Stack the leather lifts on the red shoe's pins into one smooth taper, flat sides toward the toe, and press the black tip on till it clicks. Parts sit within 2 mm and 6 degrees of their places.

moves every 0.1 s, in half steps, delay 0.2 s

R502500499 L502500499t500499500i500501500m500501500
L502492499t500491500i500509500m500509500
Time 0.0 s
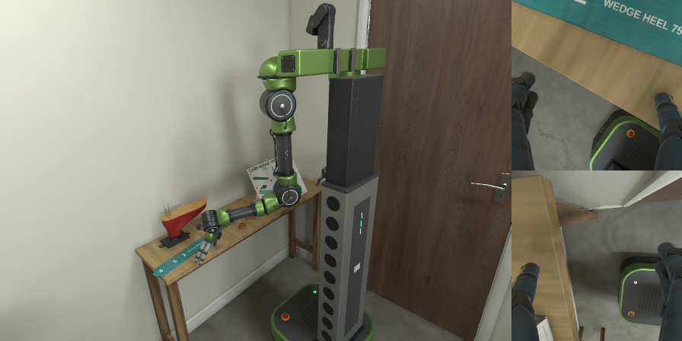C521 R614701678500599516571511431126t500425646i512574647m488574647e602627577 L432701518465594506535507593126t500575645i512426647m488426647e527627515

L502484499t500488500i500512500m500512500
L504472509499504503500t500489500i500511500m500511500
L509464528500510507500t500489500i500511500m500511500
L515460555499520510500t500489500i500511500m500511500
L519460583502530513500t500489500i500511500m500511500
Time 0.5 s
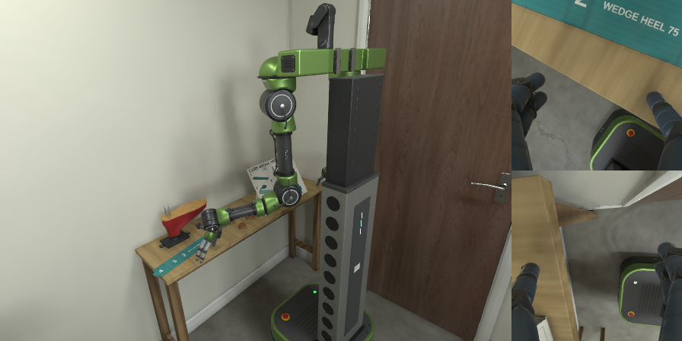C521 R614701678500599516571511431126t500425646i512574647m488574647e602627577 L432699519465594506536508593110t500564646i512437647m488437647e528627515

L525462606501540516500t500489500i500510500m500510500
L532466623501546519500t500496500i500503500m500503500
L538474633499550517500t500485499i500511500m500511500
L543484640499552513500t500497500i500502500m500502500
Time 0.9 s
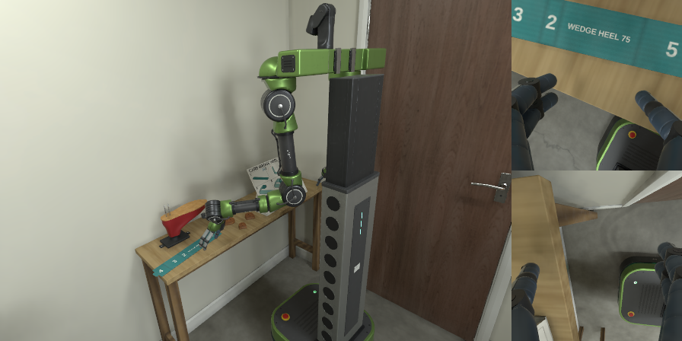C521 R614701678500599516571511431126t500425646i512574647m488574647e602627577 L435692531460591511549511587084t500551646i512450647m488450647e534626514

L545492640496554505500t500486498i500512499m500512499
L544498641491552494500t500505500i500498500m500498500
R499498498 L540502632487548484500
L533504615483540478500
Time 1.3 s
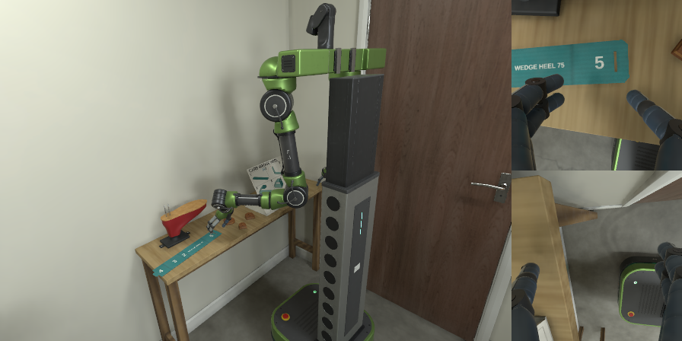C521 R614701678500599516571511431126t500425646i512574647m488574647e602627577 L442688555458588522571517568068t500542645i512457647m488457647e536626509

L524502580484530479500
L514500543
hold
hold
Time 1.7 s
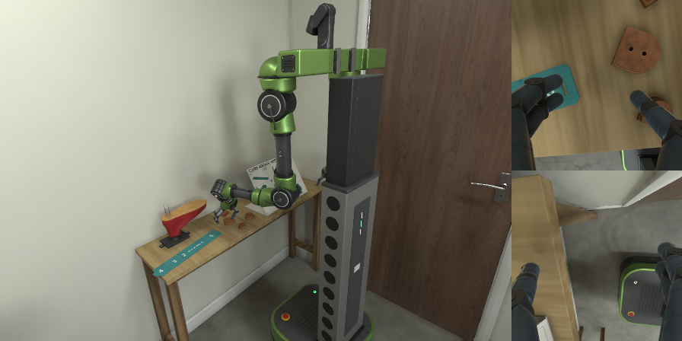C521 R613701678500599516571511431126t500425646i512574647m488574647e602627577 L449689575472593522587515547075t500547646i512455647m488455647e524627511

hold
hold
L508502526491510489500
L512504554479520480500
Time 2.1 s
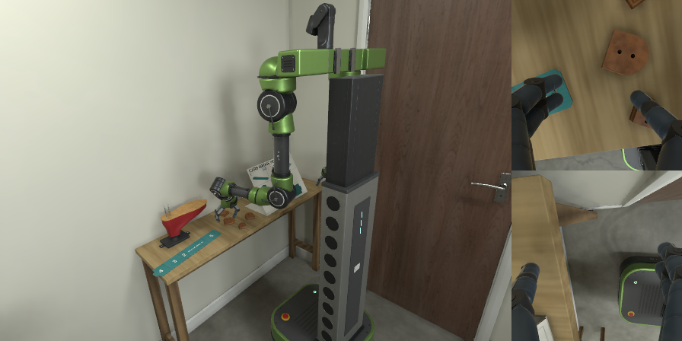C521 R614701678500599516571511431126t500425646i512574647m488574647e602627577 L450689577475594521589513544076t500547646i512454647m488454647e522627512

L512504579471528471500
L505506583466530467500
L497506567471524471500
L492504546478518478500
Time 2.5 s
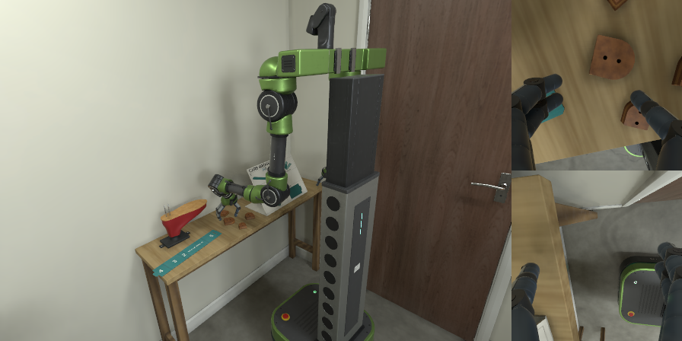C521 R614701678500599516571511431126t500425646i512574647m488574647e602627577 L452690584485598514593509535076t500547646i512454647m488454647e513627518

L493500522
hold
L500498500
hold
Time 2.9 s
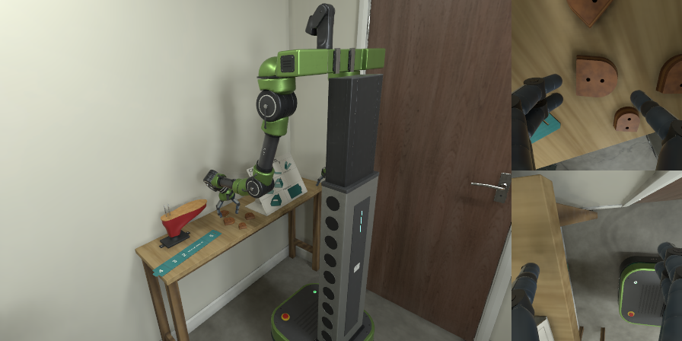C521 R613701678500599515571511431126t500425646i512574647m488574647e602627577 L452691593500600500597500523076t500547646i512454647m488454647e499623532

hold
hold
L501522497500498500500
L501542497500496500500
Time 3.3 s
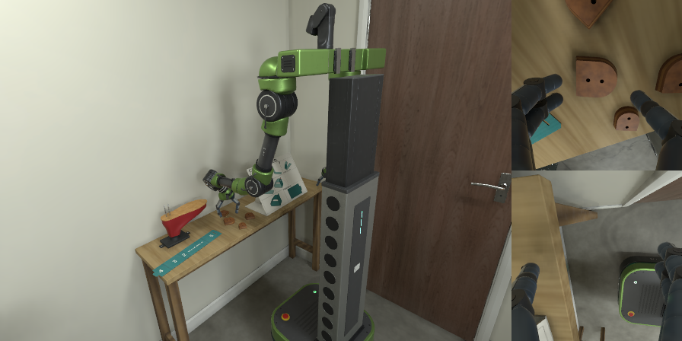C521 R614701678500599516571511431126t500425646i512574647m488574647e602627577 L452691593500600500597500523076t500547646i512454647m488454647e498623532

L502554496
L501552497
L501542497
L502530499
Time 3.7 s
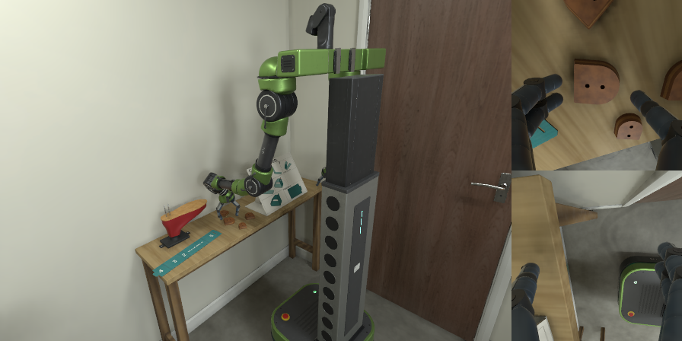C521 R614701678500599516571511431126t500425646i512574647m488574647e602627577 L451697593500600500597500524076t500547646i512454647m488454647e497622533

L502516499
hold
hold
hold
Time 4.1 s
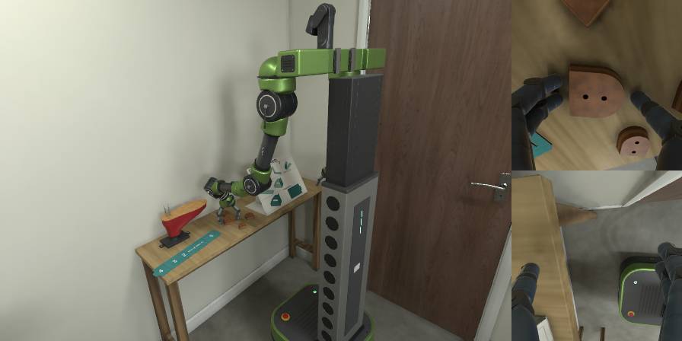C521 R613701678500599516571511431126t500425646i512574647m488574647e602627577 L451702593500600500597500524076t500547646i512454647m488454647e496622534

hold
Lt500492500i500508500m500508500
Lt500488500i500512500m500512500
Lt500488500
Lt500495500i500504500m500504500
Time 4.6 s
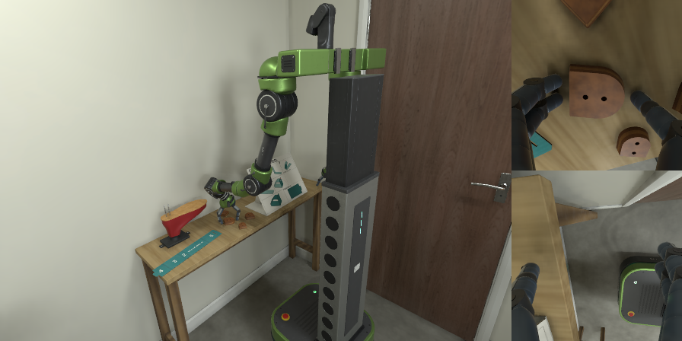C521 R614701678500599516571511431126t500425646i512574647m488574647e602627577 L451703593499600500597501524075t500546646i512455647m488455647e496622534

Lt500484497i500512498m500512498
Lt500473492i500521495m500521495
Lt500470490i500524494m500525494
Lt500470490i500526494m500526494
hold
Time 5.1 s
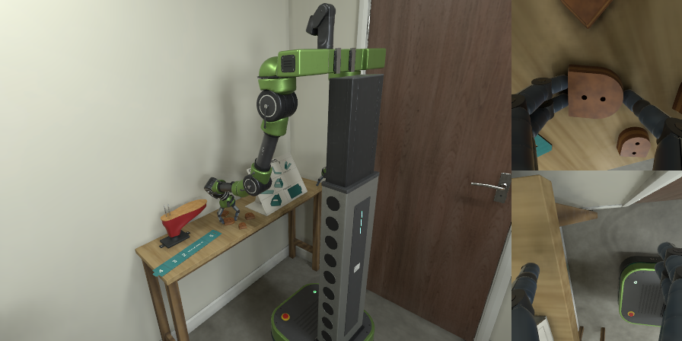C521 R614701678500599516571511431126t500425646i512574647m488574647e602627577 L451703593500600500597500524055t500535645i512463646m488463646e496622534

Lt500471491
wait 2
L503492498
L503478498
L502460503502508506500
L501444509506516516500
L501434516508530526500
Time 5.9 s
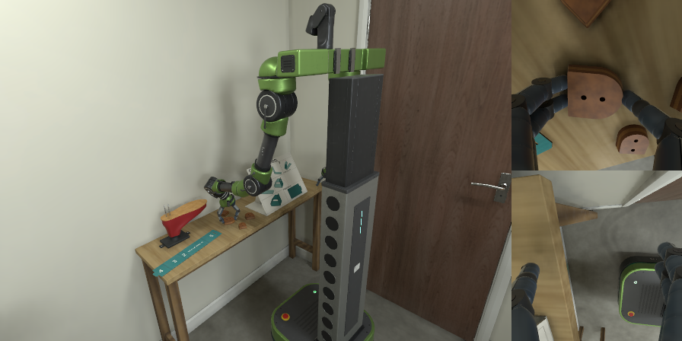C521 R613701678500599516571511431126t500425646i512574647m488574647e602627577 L452701593500600500597500524055t500535645i512463646m488463646e497622534

L500428522510540537500
L496420527511550545500
L493410526514556550500
L488404525514560553500
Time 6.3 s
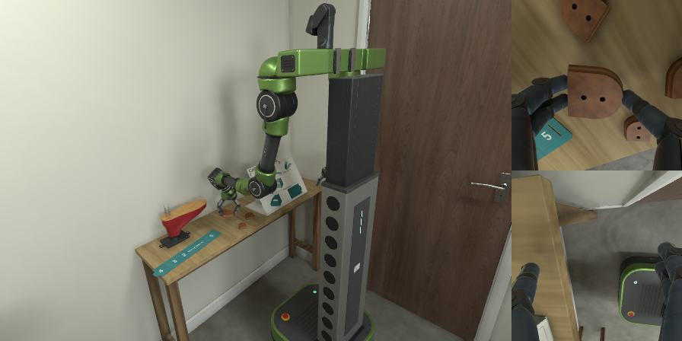C521 R614701678500599516571511431126t500425646i512574647m488574647e602627577 L451690596484599507599515507055t500535645i512463646m488463646e502624531

L484400520512560554500
L476398514509562554500
L467398508507564553500
L456400498499566553500
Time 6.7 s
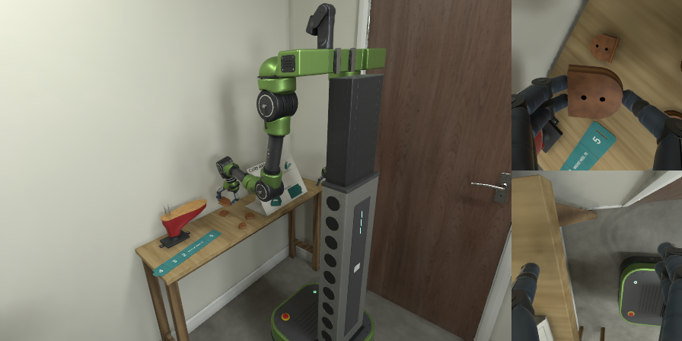C521 R614701678500599516571511431126t500425646i512574647m488574647e602627577 L448673601460588525586546476055t500535645i512463646m488463646e509626526

L445404489493566550500
L435410478485568546500
L427418467477566542500
L421426457469566537500
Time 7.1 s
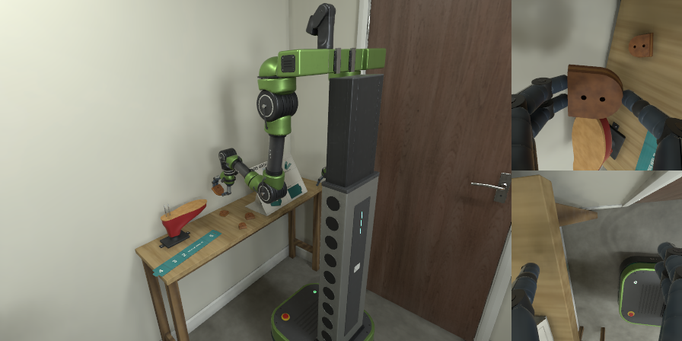C521 R614701678500599516571511431126t500425646i512574647m488574647e602627577 L440656602449574544553567449055t500535645i512463646m488463646e512626522

L416436446463564532500
L410444437458562523500
L407452429454560518500
L400460422452556511500
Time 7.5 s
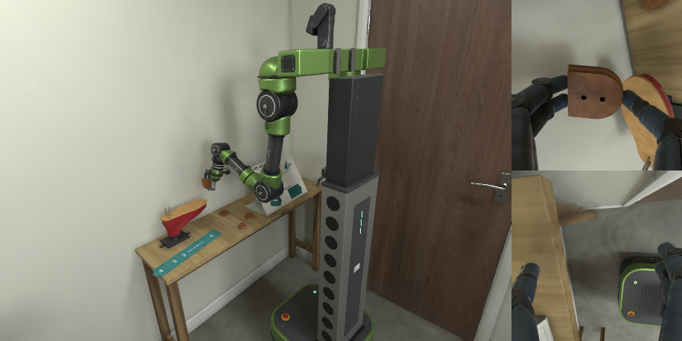C521 R614701678500599516571511431126t500425646i512574647m488574647e602627577 L426644595453571551514564424055t500535645i512463646m488463646e509626524

L396468416448556506500
L390476410447556499500
L385484406445558496500
L383496407444562492500
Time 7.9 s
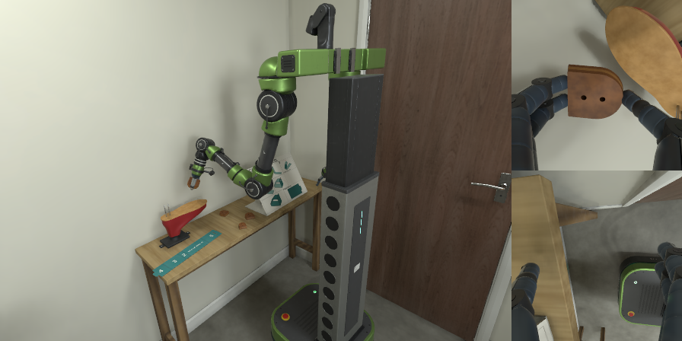C521 R614701678500599516571511431126t500425646i512574647m488574647e602627577 L409638582464582544481540410055t500535645i512463646m488463646e498623529

L385508413445562489500
L394524424449558488500
L407534437456552488500
L430538453467542491500
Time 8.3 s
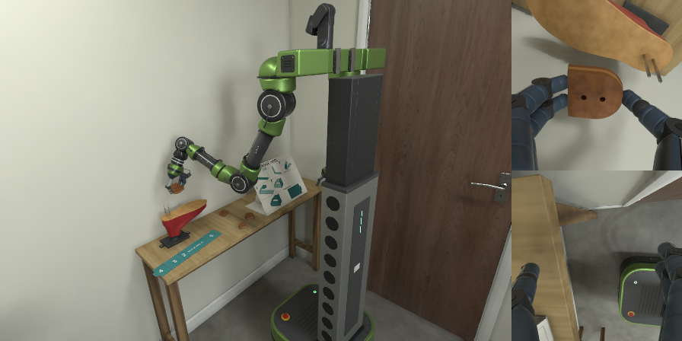C521 R613701678500599516571511431126t500425646i512574647m488574647e602627577 L389638567481595525450512415055t500535645i512463646m488463646e482617533

L449534467477530494500
L472522483486518497500
hold
L499502498
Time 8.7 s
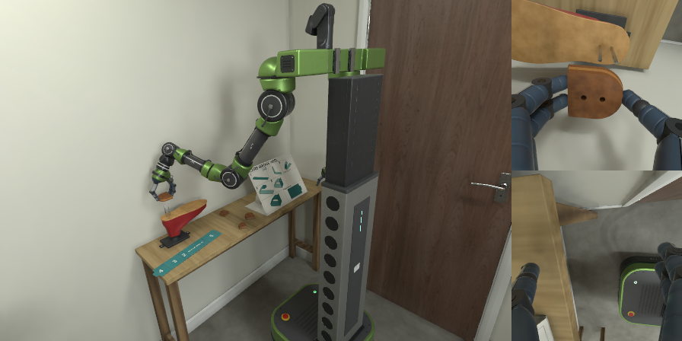C521 R613701678500599516571511431126t500425646i512574647m488574647e602627577 L377644559491599509431500427055t500535645i512463646m488463646e471611534

hold
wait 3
L504498499
hold
hold
